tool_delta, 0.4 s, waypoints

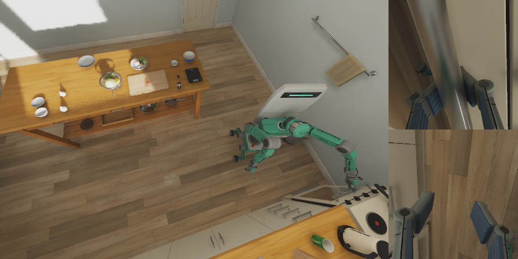R 676 1499 87, 6 89 -45, -11 46 88, 46. L 1649 1370 -92, 26 41 -87, 12 -91 -39, 1. Base. Camera 2128, 4 93 37, 100 -4 0

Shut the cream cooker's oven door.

R500500499 L502502498500500500549 B500500500
